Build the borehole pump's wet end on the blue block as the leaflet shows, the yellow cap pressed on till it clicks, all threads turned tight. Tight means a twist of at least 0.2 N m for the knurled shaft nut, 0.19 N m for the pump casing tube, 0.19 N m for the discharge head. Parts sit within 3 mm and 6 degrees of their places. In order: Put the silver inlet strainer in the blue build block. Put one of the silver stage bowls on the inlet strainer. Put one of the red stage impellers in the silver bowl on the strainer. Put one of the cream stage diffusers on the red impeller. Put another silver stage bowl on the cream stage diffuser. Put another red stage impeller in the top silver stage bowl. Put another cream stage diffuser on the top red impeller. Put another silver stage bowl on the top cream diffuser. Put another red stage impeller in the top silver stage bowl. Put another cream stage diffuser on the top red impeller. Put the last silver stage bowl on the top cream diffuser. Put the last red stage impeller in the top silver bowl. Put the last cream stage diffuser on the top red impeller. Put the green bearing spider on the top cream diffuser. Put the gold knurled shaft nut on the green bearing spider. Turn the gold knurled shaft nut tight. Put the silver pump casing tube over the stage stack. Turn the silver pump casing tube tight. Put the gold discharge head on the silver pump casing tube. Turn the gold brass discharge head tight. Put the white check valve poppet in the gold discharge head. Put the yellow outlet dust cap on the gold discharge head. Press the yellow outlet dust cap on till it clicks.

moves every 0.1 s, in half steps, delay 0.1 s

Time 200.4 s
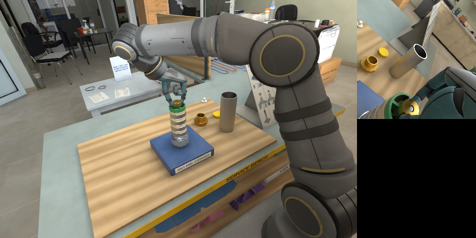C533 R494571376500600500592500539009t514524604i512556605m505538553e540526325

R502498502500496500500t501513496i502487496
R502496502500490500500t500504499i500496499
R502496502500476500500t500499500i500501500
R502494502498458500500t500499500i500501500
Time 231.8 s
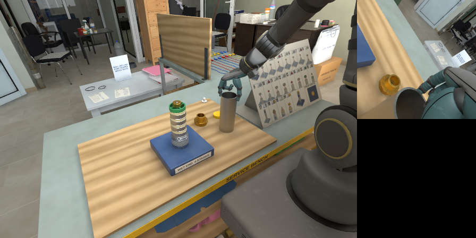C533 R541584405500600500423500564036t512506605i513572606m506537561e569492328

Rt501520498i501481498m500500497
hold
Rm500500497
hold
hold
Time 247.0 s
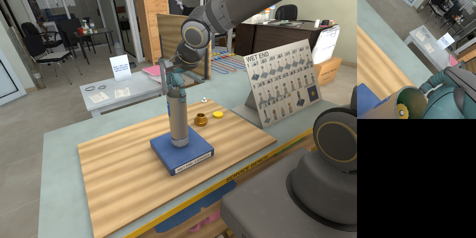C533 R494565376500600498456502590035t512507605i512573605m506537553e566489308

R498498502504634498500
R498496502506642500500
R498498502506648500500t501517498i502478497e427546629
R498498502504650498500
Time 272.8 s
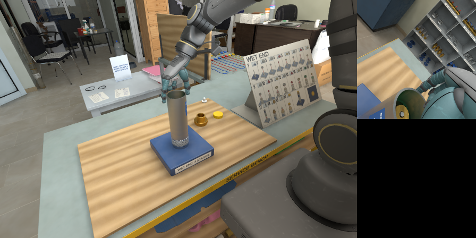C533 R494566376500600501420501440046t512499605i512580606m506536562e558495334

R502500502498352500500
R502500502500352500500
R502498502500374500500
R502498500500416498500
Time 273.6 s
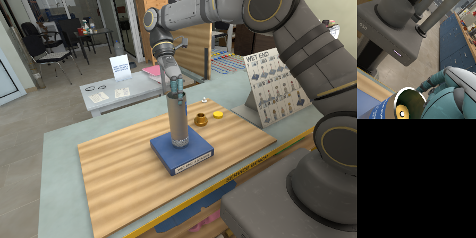C533 R494566376500600500527500404046t512499605i512580606m506536562e543511350

R500498502500502500500t500501500i500499500
R500498502500504500500t500504500i500496500
R500500502500508500500
R502500502500512500500t500504500i500496500
R502500500500524500500t500504500i500496500
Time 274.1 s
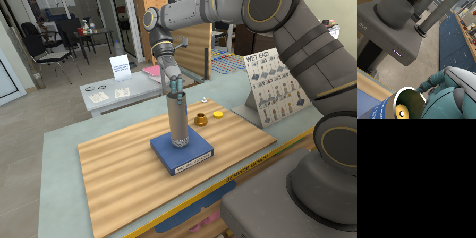C533 R494566376500600500526500403042t513502605i512577606m506536562e543511350

R502498500500542502500i500496500
R502498500500576502500t500503500i500496500
R502498500500610502500t500499500i501500500
R502498502500634500500t502509500i501491500m500500499
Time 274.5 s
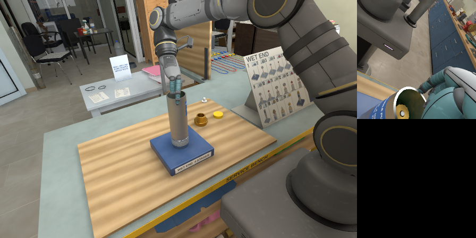C533 R494566376500600500505500400038t512504605i512573605m506536562e546509349

R502498502498644500500t502519499i501481499m500500497
R502498502498648500500t502526497i501476497
R502500502498648502500m500500497
R502500502500650502500t503526496i502476496m500500497
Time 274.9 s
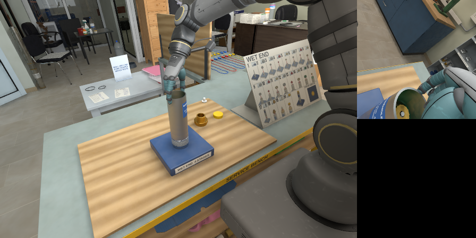C533 R494566376501600500435501424035t512506605i513571606m506536560e556498339

R502500502500648500500
R502500502500644500500m500500497
R502500502500640500500
R502500500502626500500
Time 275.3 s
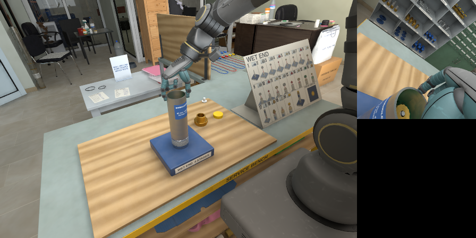C533 R494566376501600500400501496034t512507605i513572606m506536557e564491322

R502500500502610502500i502474496m500500498
R500498500502596502500
R500500500500590502500
R500500500500590500500
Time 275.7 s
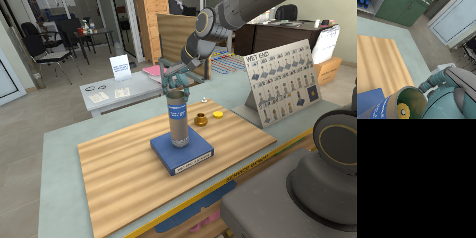C533 R494566376500600499419501558034t513508605i513573605m506536554e567489311

R500500500502592498500t502523497m500501499
R500500500502598498500
R500500502502614498500
R500498504504624500500
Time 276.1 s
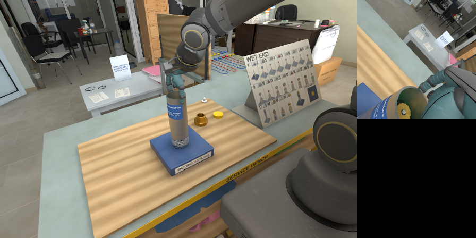C533 R494566375500600498457502590034t513509605i513574605m506537553e565489309

R500498504504614498500
R500498504504598498500
R500498504504584498500e459526580
R500498502502578498500
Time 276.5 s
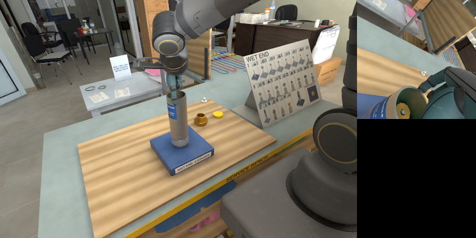C533 R494566375499600499519501598034t513508605i513573606m506537553e560491321

R500498502502576498500
R500500502500574500500
R502500502500574500500
R502500502500574500500
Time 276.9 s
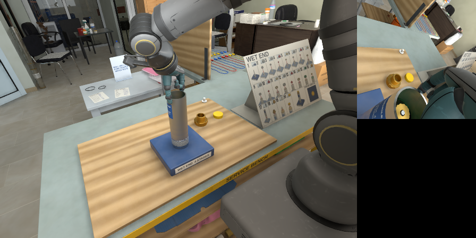C533 R494566376500600500558500581034t513507605i513572606m506537553e553496332

R502500502500574498500
R502500502500574498500
R502500500500574500500
R502498500500566500500
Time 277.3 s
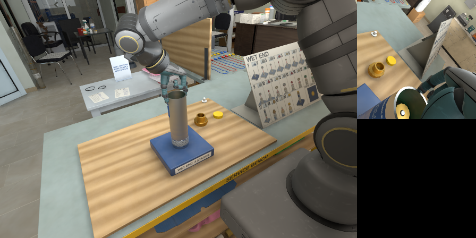C533 R494566376500600500586500551035t513507605i513572606m506537553e546501338

R502498500500544500500
hold
Rt504524496
hold
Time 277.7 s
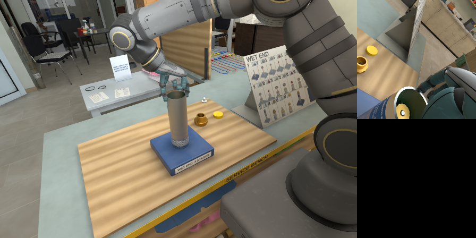C533 R494566376500600500597500525035t511507605i514572606m506537553e542505341

hold
R502500500500508500500
R502500500500516500500
R502498502500522500500t505525496
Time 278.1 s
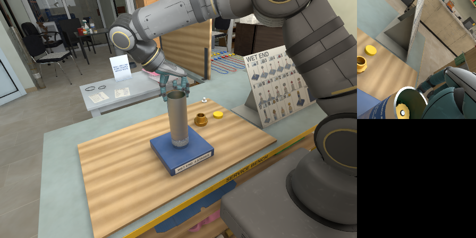C533 R494566376500600500597500524035t512507605i514572606m506537553e542505341

R502498502500526500500
R502498502500526500500e486510501
R502498500500526500500t507525496
R502500500500526500500
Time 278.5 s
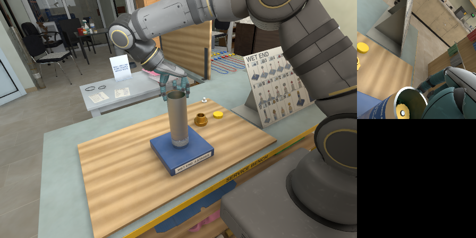C533 R494566376500600500599500511035t511507604i514572606m506537553e540507342

R502498500500526500500e486508499
R502498500500526500500
R502498502500526500500
R502498500500498500500
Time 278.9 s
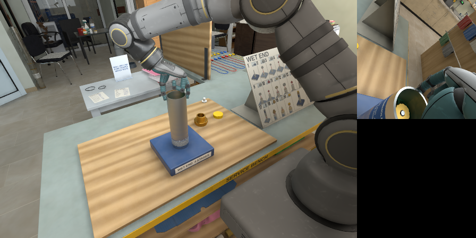C533 R494566376500600500600500498035t511507604i515572606m506537553e538508341

Rt509525496i499475495
R502498500500488500500
hold
hold
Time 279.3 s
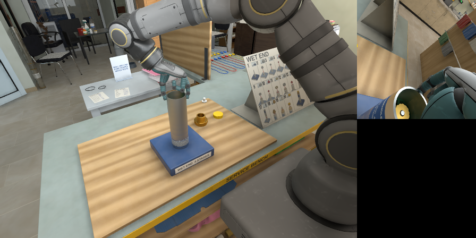C533 R494566376500600500600500499035t513507605i513571606m506537553e538508341

R502498500500498500500t505519498i500481498
R502498500500492500500t502507500i500494500
R500496502500478500500t500499500i500501500
R500494502500464500500t500499500
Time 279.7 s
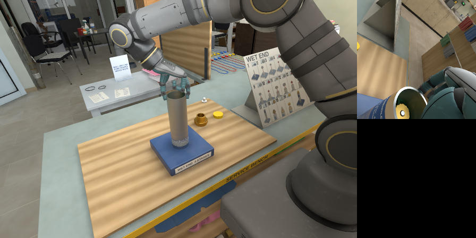C533 R494566376500600500600500502036t514506605i513572606m506537553e538507341

R500490502500454500500t499498500i500502500
R502484502500450500500t499498500
R502472502500450500500t499494500i500505500m500500501
R502460502500450500500t500494500i501508500m500499505
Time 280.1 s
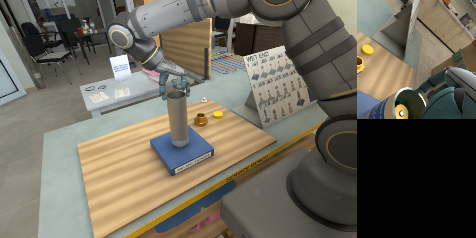C533 R494565376500600500597500524040t513504605i513575605m506537553e541504338

R500446500500448500500i500505500m500498506
R502440504500448500500t500498500m500499506
R513450523500452500500m500500505
R528466547500456500500
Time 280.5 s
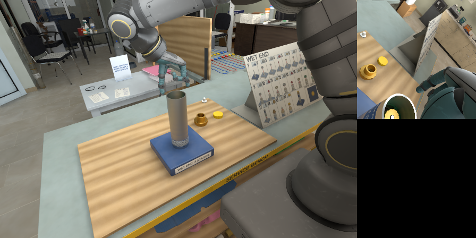C533 R494557376500600500586500550048t513498605i513581605m506536559e545499333

R539482568500458500500
R545492582500456500500
R547500584500454500500
R545506584500452500500
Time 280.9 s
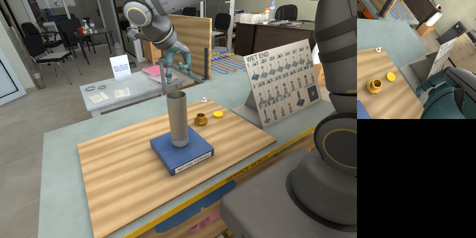C533 R499553385500600500571500570048t513498605i513581605m506536562e552496330

R543514578500452500500
R541526574500452500500
R541544572500456500500
R541564572502460500500
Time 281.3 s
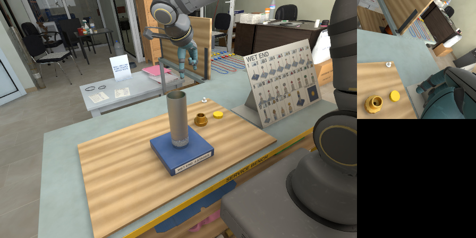C533 R506555397500600499550500586048t513498605i513581605m506536562e557494329

R539590568502466500500
R532610559500470500500
R526624547500472500500
R522630537500474502500
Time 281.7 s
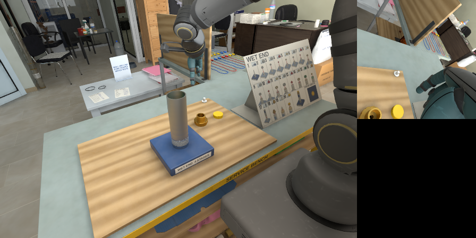C533 R512568409501600500532500595048t513498605i513581605m506536562e559494332

R519632531500476502500
R517628525500478502500
R513610519500480500500
R509584516500484500500
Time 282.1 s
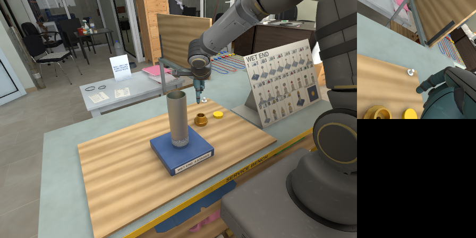C533 R515589414500600500518500598048t513498605i513581605m506536562e557499340

R504550510
R504524506
hold
hold
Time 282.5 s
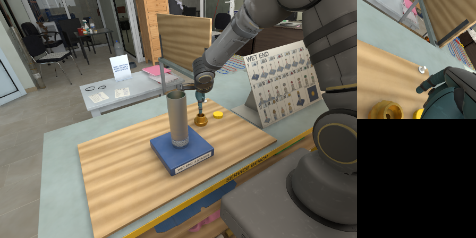C533 R516600416500600500511500599048t513498605i513581605m506536562e555502345

hold
R500512502t500502500i500498500
R500528504t500508500i500492500
R500546506t500502500i500499500
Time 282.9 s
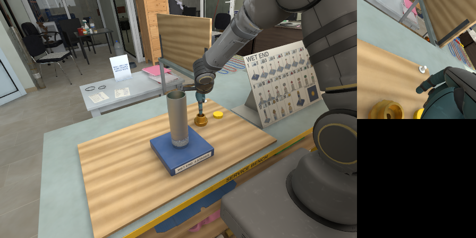C533 R516601416500600500511500599046t513499605i513579606m506536562e555502345

R500554506t500510501i500491501m500500499
R502554506t500502500i500498500m500500501e485528527
R502546506t500503500e489524524
R500530504i500500499
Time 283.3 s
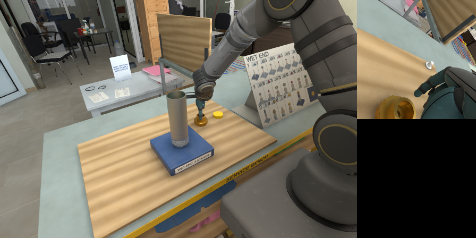C533 R516609417500600500511500599036t513506605i513573606m506536562e552506349

R500516502t500501499i500498499
Rt500502500i500497500
Rt500500499
Rt500510500i500488500m500500498
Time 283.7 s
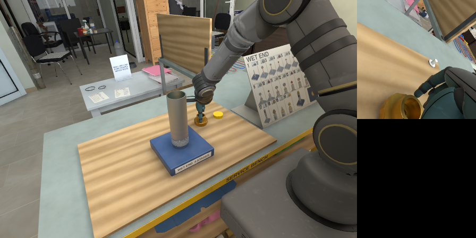C533 R516612418500600500511500599034t513507605i513571605m506536563e551508351

Rt500501500i500499500m499500500
Rt500506500i500496500
Rt500508500i500495500m500500501
Rt500511500i500495500
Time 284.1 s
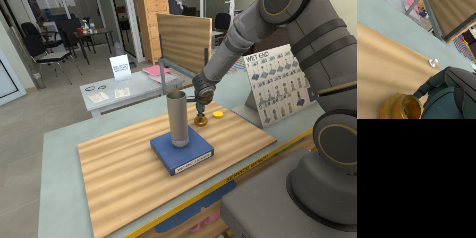C533 R516612417500600500511500599026t513512605i513566606m505536562e551508351

Rt500504500i500494500
Ri500495499
Rt500508498i501487497m500500498
Rt501517496i502481495m500500497
Rt502519495i503481495
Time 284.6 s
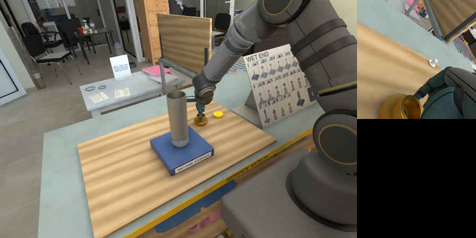C533 R516612418500600500511500599020t513516605i512562605m505536562e551508351

Rt502520495i503481495m500500497
Rm500500497
Rt501519495
Rm500500497
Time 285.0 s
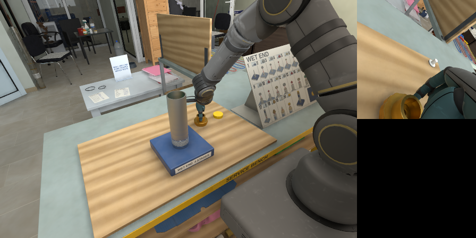C533 R516612417500600500511500599019t513517604i513561605m505536558e551508351

hold
hold
R500480502m500500498
R500456500
R496422492500498500500
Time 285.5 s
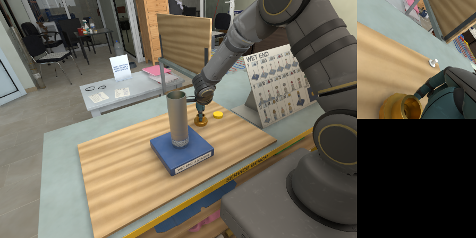C533 R516612417500600500511500599018t513517604i513561605m506536555e551508351

R491394482500494500500t502519495m500501499
R487378471500490500500
R480372461500486500500
R478372455500484500500
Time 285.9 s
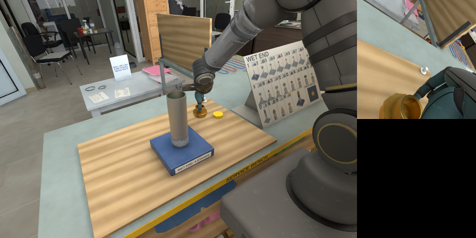C533 R515598415500600500509500600019t513517604i513561605m506537553e556501344

R476374451500482500500
R474376449500482500500
R472378447500482500500
R468382439498480500500
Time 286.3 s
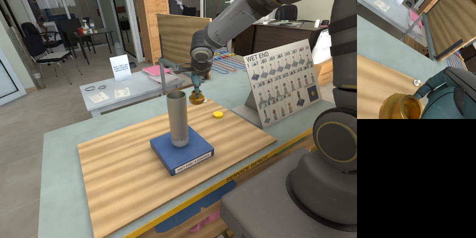C533 R511578408500600501500499600019t513517604i513561605m506537553e561494331

R465390431498480500500
R459404420498480500500
R452420408500478500500
R446440398500480500500
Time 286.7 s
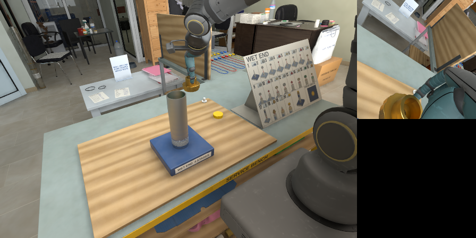C533 R506560397500600500489500599019t513517604i513561605m506537553e564490318

R446460396500480500500
R452478410498484500500
R465492431498488500500
R478496461
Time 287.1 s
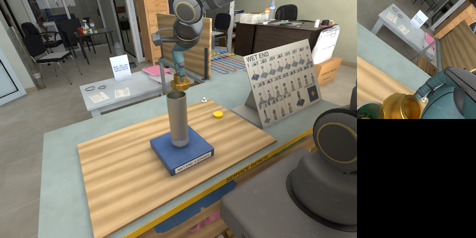C533 R497552381500600501478499598019t513517604i513561605m506537553e566489309

R491498482
hold
hold
hold
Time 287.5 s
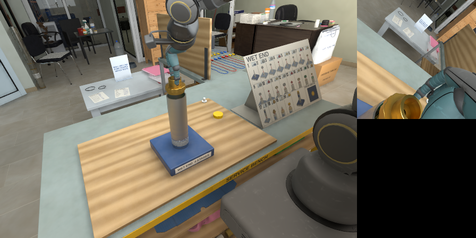C533 R494552376500600500475500597019t513517604i513561605m506537553e566489307

hold
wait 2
R500498504
hold
hold
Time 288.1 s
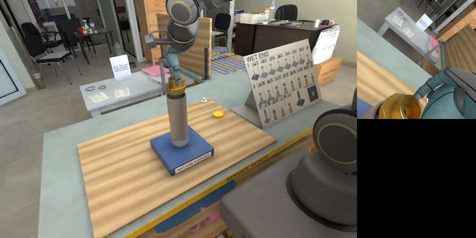C533 R494552376500600500475500597019t513517604i513561605m506537553e566489307

hold
hold
hold
R502500500t503519495m500501499
R502502500
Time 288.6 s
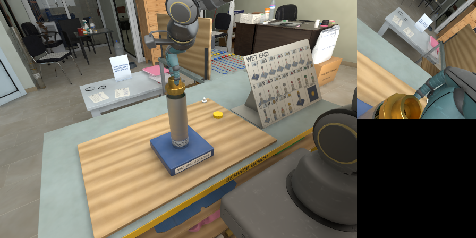C533 R494552376500600500475500597019t513517604i513561605m506537553e566489307

R502506500
R500508500
R500510502
R500512502
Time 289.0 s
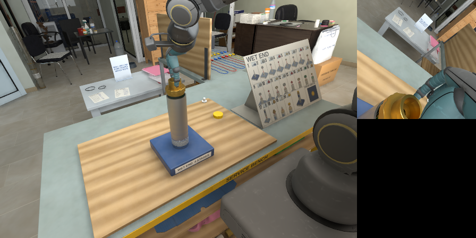C533 R494554376500600500475500597019t514517604i513561605m505538552e566489307

R502512502
R502508502
hold
hold
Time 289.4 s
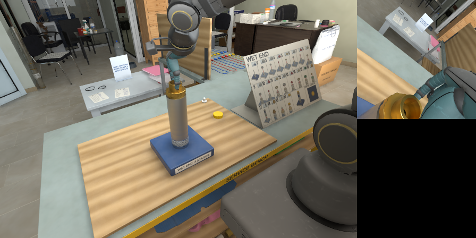C533 R494556376500600500475500597020t514517604i513561605m505538552e566489308

R500500502500512500500
R500502502500526500500
R500502502500558500500
R502502502500586500500
R502500502500606500500
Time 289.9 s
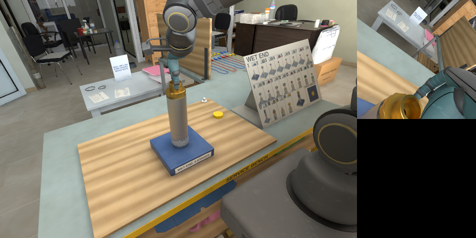C533 R494556376500600500487500599019t513517604i513561605m505538552e565489310

R502500502500616500500
R502500502500620498500
R502500502500620498500e426548597
R502502500500620498500
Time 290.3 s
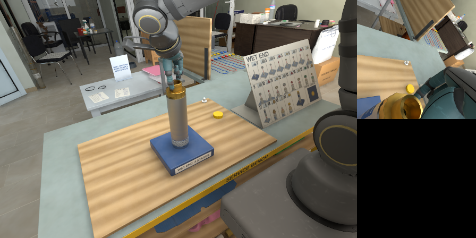C533 R494556376499600499546501589019t513517604i513561605m505538552e557493324

R502502500502614498500
R502500500500584498500
hold
hold
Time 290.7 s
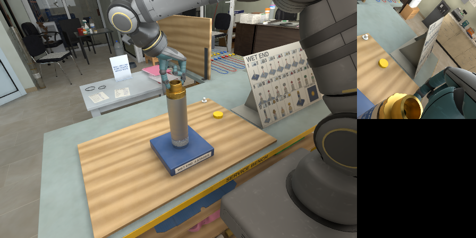C533 R494556376500600500589500545019t513517604i513561605m505538552e546500336

R502500502500506500500
hold
hold
hold
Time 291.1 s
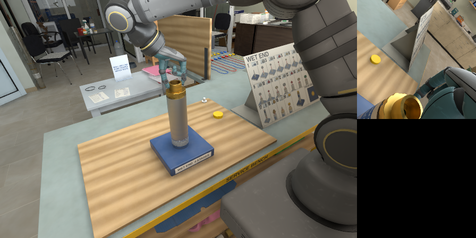C533 R494556376500600500593500538019t513517604i513561605m505538552e545502337

R500502502500496500500t502510498i501490498
R500502504500490500500t500501500i500499500
R500502504500476500500t500499500i500501500
R500502504500458500500t500499500i500502500
R500500502500424500500t500498500i500502500
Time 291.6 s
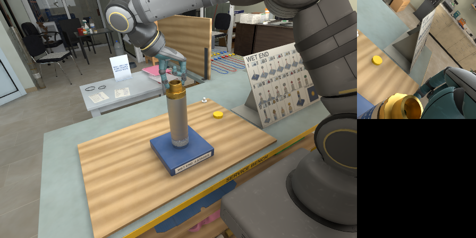C533 R494556376500600500591500542022t513515604i513562605m505538552e545501337

R500500500500390500500t500498500i500502500
R502498500500366500500t500495500i500505500m500499504
R504498500500356500500i500504500m500499505
R504498500500352500500t500497500
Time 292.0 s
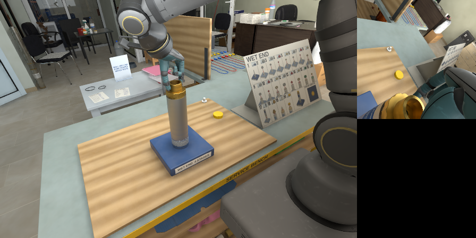C533 R494556376500600500558501582026t513513604i513565605m505538553e554494328

R502500500500352500500t500499500m500500505
R500500500502362500500m500500505
R500498504502372502500
R500494506502380504500
